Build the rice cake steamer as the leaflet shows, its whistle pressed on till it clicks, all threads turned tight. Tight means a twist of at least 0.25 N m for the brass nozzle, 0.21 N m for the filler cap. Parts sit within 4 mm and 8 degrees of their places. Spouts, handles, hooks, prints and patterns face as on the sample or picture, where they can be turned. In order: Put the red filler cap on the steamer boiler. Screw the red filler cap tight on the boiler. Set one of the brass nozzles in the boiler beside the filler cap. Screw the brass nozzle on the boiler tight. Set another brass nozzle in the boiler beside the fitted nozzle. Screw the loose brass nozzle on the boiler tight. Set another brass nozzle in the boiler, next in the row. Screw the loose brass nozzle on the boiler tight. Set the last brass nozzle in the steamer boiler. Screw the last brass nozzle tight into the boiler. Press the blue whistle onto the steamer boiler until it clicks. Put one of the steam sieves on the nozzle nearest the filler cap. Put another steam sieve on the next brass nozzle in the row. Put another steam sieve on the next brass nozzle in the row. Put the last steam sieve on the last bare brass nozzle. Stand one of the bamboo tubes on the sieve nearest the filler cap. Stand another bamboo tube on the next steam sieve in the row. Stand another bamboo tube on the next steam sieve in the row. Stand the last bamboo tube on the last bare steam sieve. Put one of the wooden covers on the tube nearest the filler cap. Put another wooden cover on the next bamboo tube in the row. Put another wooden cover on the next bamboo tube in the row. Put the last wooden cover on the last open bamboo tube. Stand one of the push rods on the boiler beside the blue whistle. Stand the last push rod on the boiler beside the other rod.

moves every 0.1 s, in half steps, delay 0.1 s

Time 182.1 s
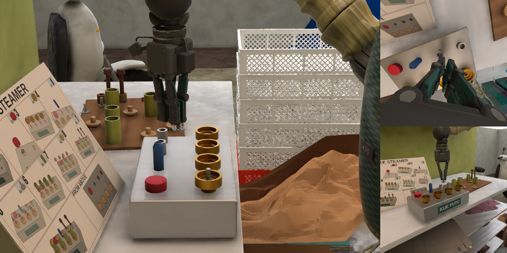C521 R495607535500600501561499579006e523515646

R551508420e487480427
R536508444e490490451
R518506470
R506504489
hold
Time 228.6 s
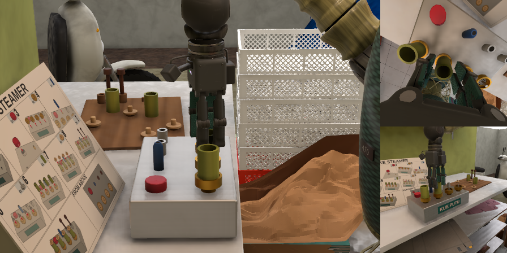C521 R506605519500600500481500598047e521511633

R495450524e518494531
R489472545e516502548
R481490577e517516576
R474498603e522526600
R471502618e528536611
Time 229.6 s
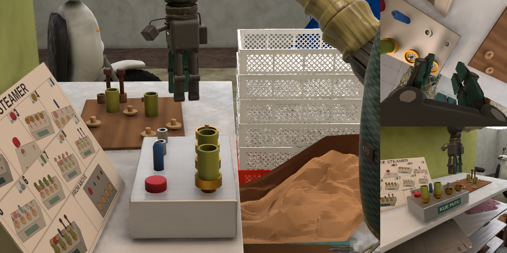C521 R493601569500600499481501598051e537527680

R467528623e545566593
R467530623e546568587
R468534625e547574584
R468536625e550574578
R469536622e551574569
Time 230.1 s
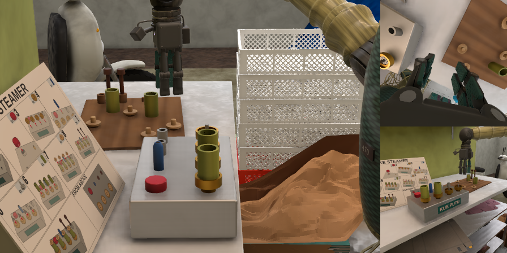C521 R485610603500600499481501598051e550547705

R469536622e551576563
R467534623e550576557
R466532625
R467528621
R471522612
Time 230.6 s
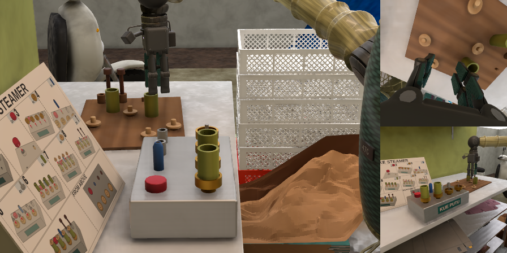C521 R476619637501600499481501598051e563567719

R479516588
R484514560
R490510531
R496504509
R500500500
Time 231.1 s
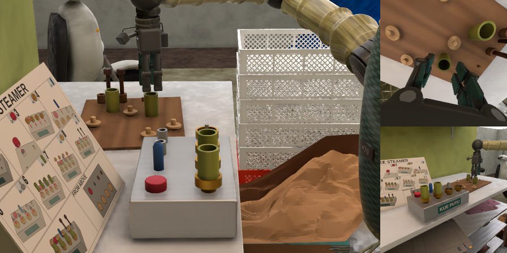C521 R473622651500600500481500598051e568575723

hold
hold
hold
R500510498
R500522498
R500530500
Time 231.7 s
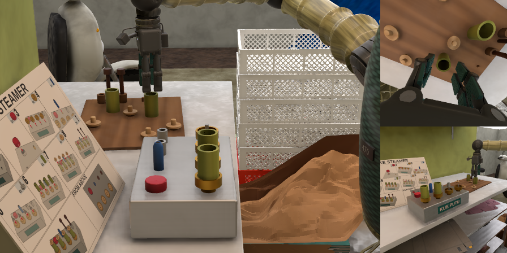C521 R473624651500600500481500598051e568575723

R502534500
R502532498
R500526498e501516504
R500516498
R502510500
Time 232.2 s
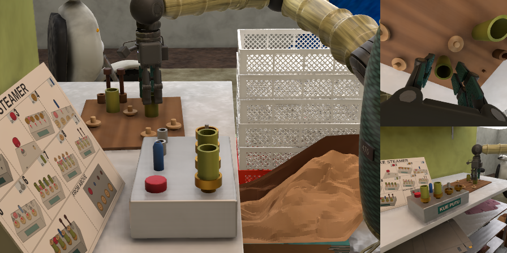C521 R473633651500600500481500598051e568578724

hold
hold
R500498498500500500481
hold
hold
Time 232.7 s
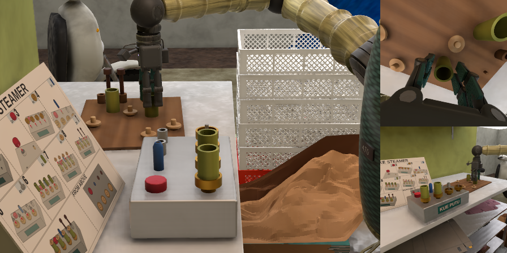C521 R473633651500600500481500598048e568578724

hold
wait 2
R500496500
R502492498
R502478491
R507462482
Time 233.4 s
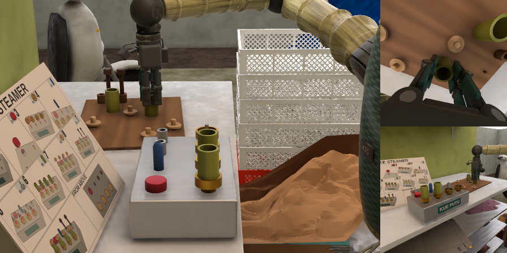C521 R473632651500600500481500598034e568577724

R514440458
R521424431
R526414405
R531414392
R534422385e461422457
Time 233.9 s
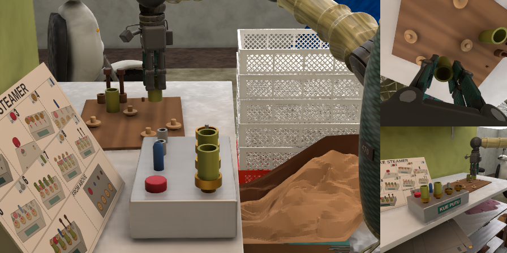C521 R478614634500600500481500598034e562562717

R536434383e460422451
R534458385e459428447
R534474383e458430443
R536488383e455434440
R534494383e455438436
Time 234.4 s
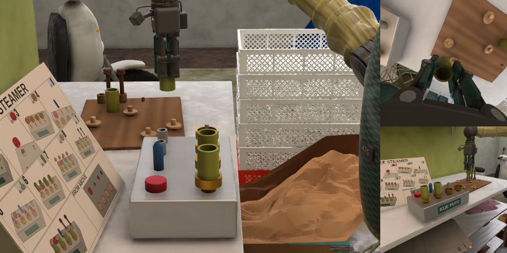C521 R487601603500600501481499598034e551542702

R534500385e453442430
R534500385e454442424
R534500385e455444419
R534500383e454446413
R534502383e455450409
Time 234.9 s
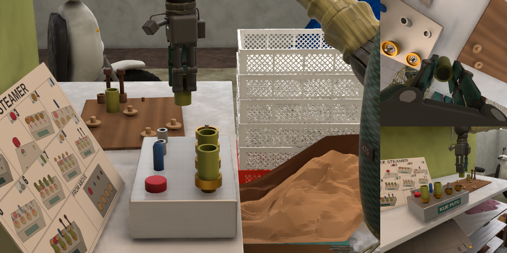C521 R496600572500600501481499598034e538525680

R534502383e458452404
R533502387e464456403
R531502398e467464409
R525504420e476476429
R516508446e482486453
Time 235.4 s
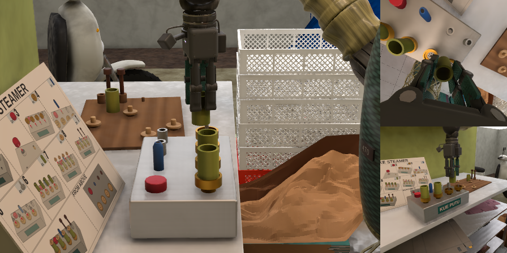C521 R505601543500600501481499598034e529514655

R507510472e489496476
R502510489e493502493
hold
R500502500
hold
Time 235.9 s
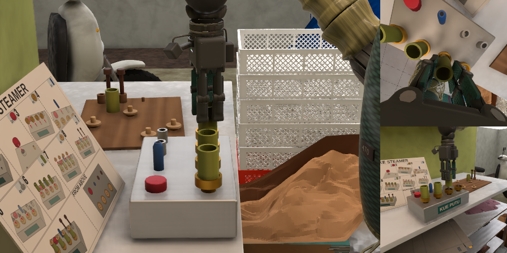C521 R506603538500600500481500598034e527514652

hold
hold
R500512500
R498522500
R498524500
R500516500
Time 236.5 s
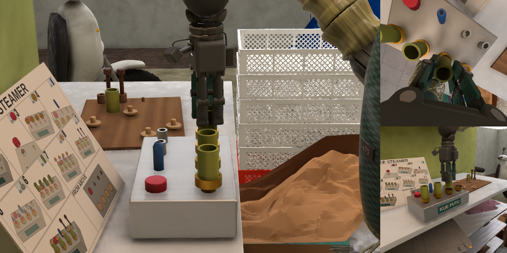C521 R506606538500600500481500598034e526514651

R502510498
R500508498
R500508500
R500508500
R502508500
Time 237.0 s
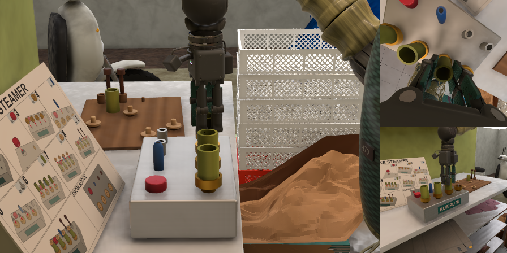C521 R506609538500600500481500598034e526515651

R502508500e494506501
hold
hold
R500500500500500500513
hold
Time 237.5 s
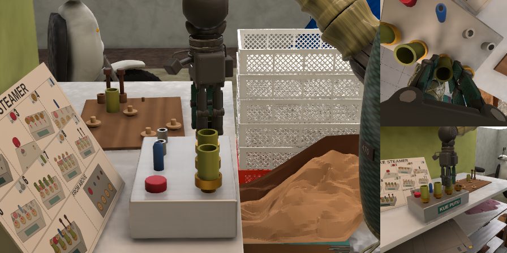C521 R506610538500600500481500598034e525516651

hold
hold
hold
hold
R500490498
R500476500
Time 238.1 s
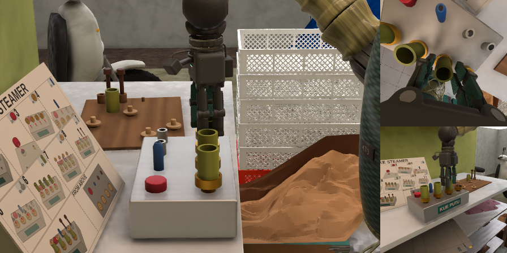C521 R506610538500600500481500598047e525515651

R500454500
R499440504e519490515
R490452520e518500529
R478472543e517512544
R464490573e520526567
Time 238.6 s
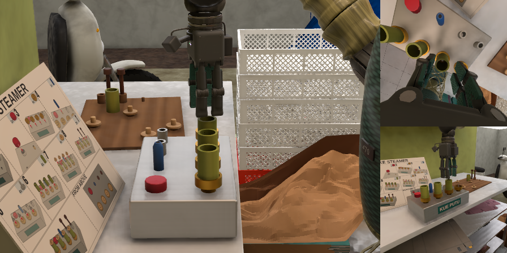C521 R505599541500600500481500598047e530515657

R452496597500502500500e523538585
R447502611e527548593
R444506615502504500504e529552592
R442510616502504502500e531554586
R442514618502504502500e534554581
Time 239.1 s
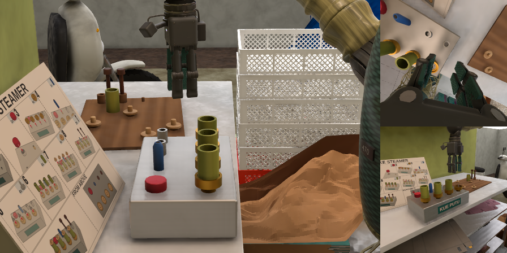C521 R491599569500600499484501599050e537528681

R444520617502506500500e533556575
R443524615502506500500e530556567
R442526616502506502500e531556563
R442530618502506502500e530556559
R442534616500506502500e529556551
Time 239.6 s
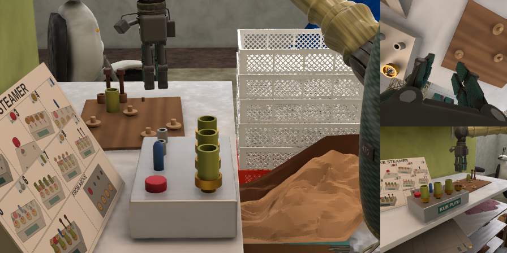C521 R476605601500600499488501599051e546543700

R442538616502506502500e527554546
R442538616502506502500e524552540
R442534616e521546533
R442534616502504500500e518542529
R442532616502504500500e515538524
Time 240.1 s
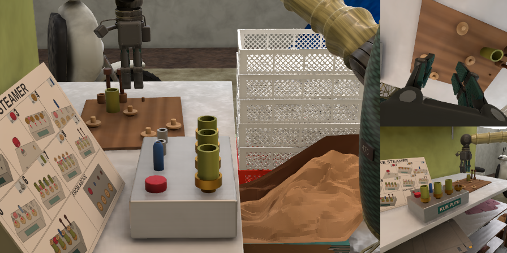C521 R459615636501600499493501600051e552557711

R443528611502504502500e512530518
R448524606e507526513
R460518584
R471514557
R483508528
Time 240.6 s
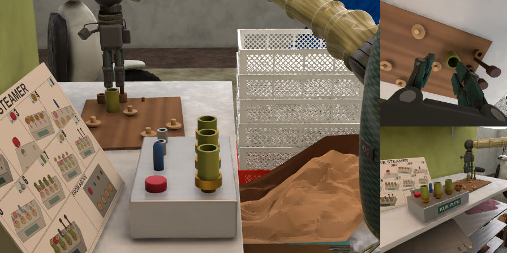C521 R447622660501600499495501600051e554563714

R493504507
hold
hold
hold
hold
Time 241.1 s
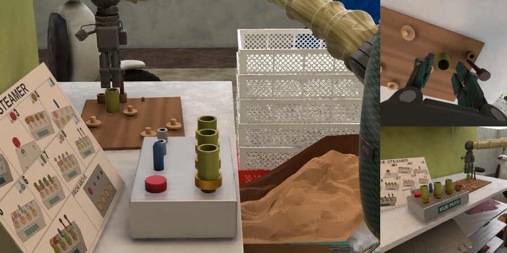C521 R446622662500600500495500600051e554563714

hold
hold
R502498498
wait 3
R500510498
R500522498
R500532500
R502534500
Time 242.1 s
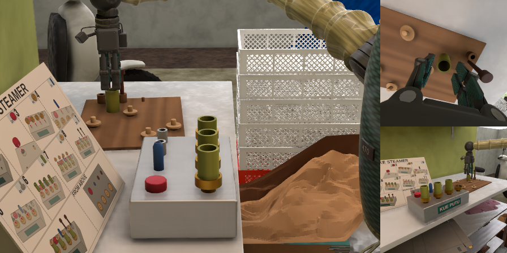C521 R446626661500600500495500600051e554564714

R502530500
R500524498
R500516498
R500510498
hold
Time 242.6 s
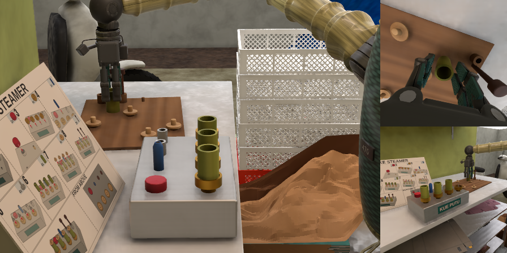C521 R446633661500600500495500600051e553566714

R502500500
R502498500500500500481
hold
hold
hold
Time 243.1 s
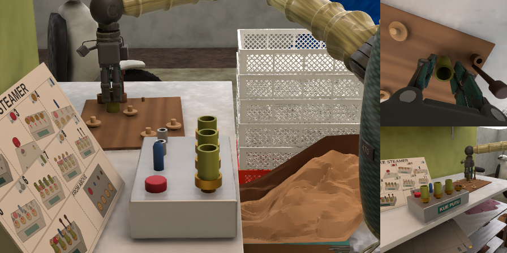C521 R446633662500600500495500600035e553566714

hold
R500498498500500500497
R500498498500500500497
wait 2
R502488500e500506502
R502474498
R505444493
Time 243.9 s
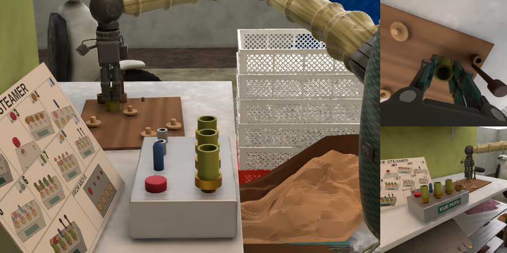C521 R446629661500600500495500600035e554566715

R511416482
R522398459
R538396433e504464489
R552408412e502464487
R560428400e499462484
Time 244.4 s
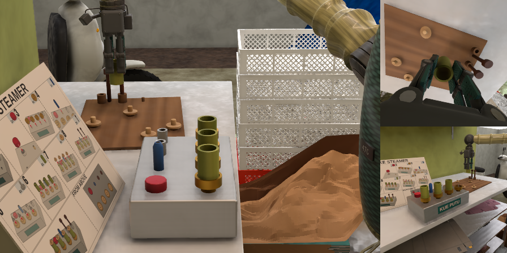C521 R453606649500600500495500600035e555557712

R562456392e495464483
R562484392e490470482
R562496394e487470478
R562500394e485468475
R564500391e482464471
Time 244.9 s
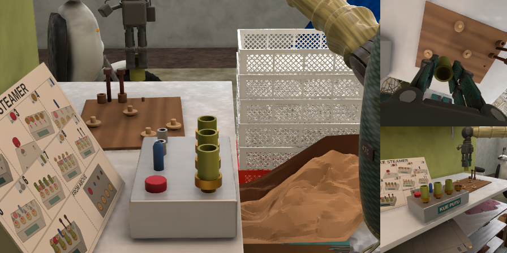C521 R470600620500600501495499600035e553548707

R564500391e479458465
R564502389e474456460
R564502391e473456454
R564502391e471454449
R562500392e470450443
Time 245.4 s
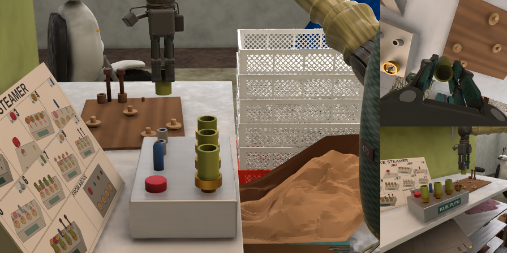C521 R487600591500600501495499600035e546535695

R562502392e469448437
R562502394e468448431
R561502396e469450427
R558500403e473452426
R546502424e480466441
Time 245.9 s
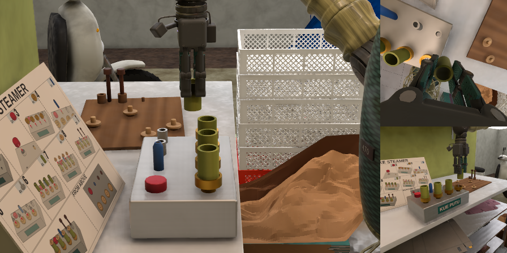C521 R504600561500600501495499600035e538521676

R529502449e486480460
R515506473e490492480
R506508489e493500493
R502512498e494504499
R500512500e496504501
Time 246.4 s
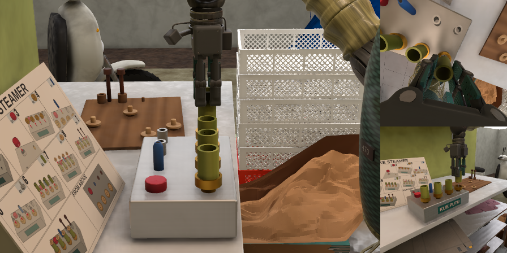C521 R507602556500600500495500600035e536518670

R500508500e498504500
Re500502500
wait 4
R500500500
hold
hold
R500512500
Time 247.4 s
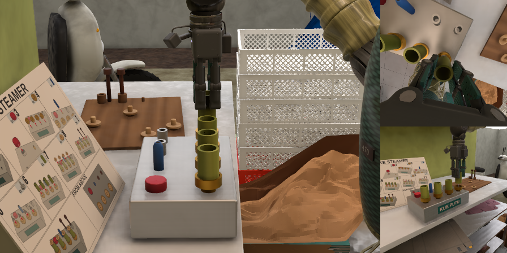C521 R507603557500600500495500600035e536518670

R500522500
R500524500
R502516500
R502510500
R500508500
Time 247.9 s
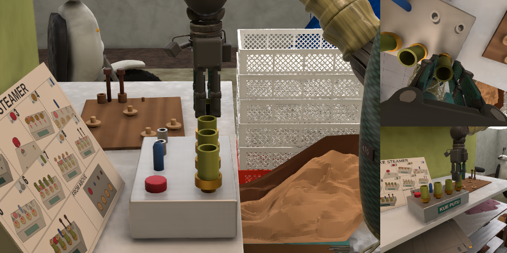C521 R507608557500600500495500600035e534519669

R500508500e494506501
R500508500e494508501
R500508500e496504499
R500506498e496502499
R500504498
